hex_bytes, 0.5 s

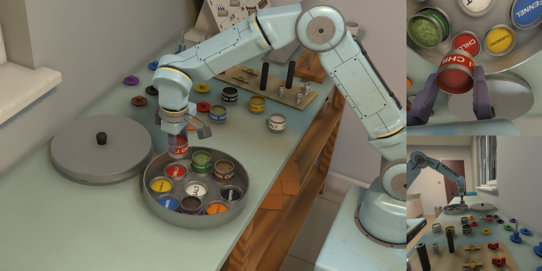R -29 820 1064, 1 100 0, -45 1 -89, 47. Camera 920, 3 59 80, 100 -5 0

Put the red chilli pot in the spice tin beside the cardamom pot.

7EB84586C800800800795
